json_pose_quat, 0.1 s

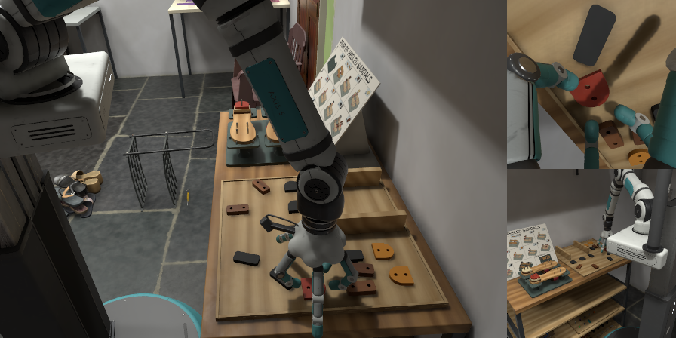R 506 -303 836, 0 0 -100, 100 -2 0, 55, tips 0 -35 137, 113 -37 129, 21 29 137, -21 29 137, -113 -36 129. Base. Camera 297 -762 1442, 17 81 -56, 97 -24 -4
{"arm": {"position": [0.506, -0.303, 0.836], "rotation": [0.002, -0.715, -0.700, -0.001], "gripper": 0.055, "thumb": [0.000, -0.035, 0.137], "index": [0.113, -0.037, 0.129], "middle": [0.021, 0.029, 0.137], "ring": [-0.021, 0.029, 0.137], "little": [-0.113, -0.036, 0.129]}, "base": [0.000, 0.000, 0.000]}

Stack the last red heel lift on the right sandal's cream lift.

{"arm": {"position": [0.506, -0.303, 0.825], "little": [-0.113, -0.037, 0.130]}}
